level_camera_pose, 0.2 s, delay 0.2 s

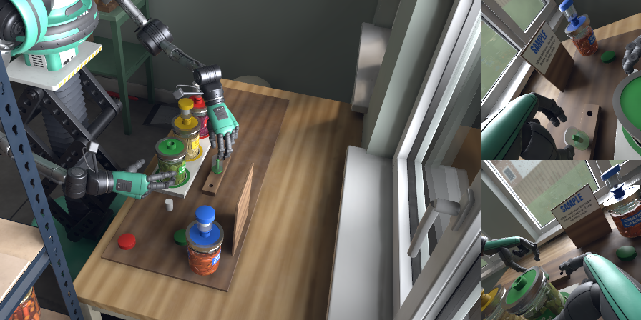R -178 857 928, 47 31 83, 87 0 -49, 95, tips 15 -9 124, 24 101 126, 6 102 125, -10 40 67, -21 39 60. L -9 846 1018, 0 100 0, -50 0 87, 37, tips 15 -21 124, 23 -73 125, 6 -73 125, -10 -40 66, -21 -39 59. Base. Camera 963, 5 65 75, 100 -7 0
R455714482547531583587500451095t500500500i500500500m500500500r500500500l500500500 L498712505500600500450500587037t500500500i500500500m500500500r500500500l500500500 B500500500

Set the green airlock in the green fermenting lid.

R455714482547531583587500451096i500501500m500499500 L498712505500600500450500587043t500503500i500497501m500497501r500500501l500501500
